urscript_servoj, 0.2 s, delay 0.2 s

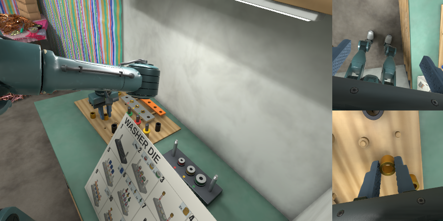R joints 41 70 -66 95 -109 69 0, 397 -412 47, 0 0 -100, -43 90 -1, 23. L joints 116 8 -92 75 114 -98 68, 457 -15 438, 0 0 -100, 0 -100 0, 110. Torso joints 485. Base. Camera -308 -421 637, 74 -28 -62, -26 -96 12
servoj([0.7083, 1.2154, -1.1565, 1.6604, -1.9031, 1.1962, -0.0004]) # right
rq_move(203) # right
servoj([2.0227, 0.1394, -1.6061, 1.3013, 1.9978, -1.7139, 1.1865]) # left
rq_move(0) # left
set_torso([0.485])
set_base([0.000, 0.000, 0.0000])

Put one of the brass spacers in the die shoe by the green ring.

servoj([0.7323, 1.4657, -1.0909, 1.8672, -1.7621, 1.2565, -0.0366]) # right
rq_move(223) # right
set_base([0.000, 0.000, 0.0002])
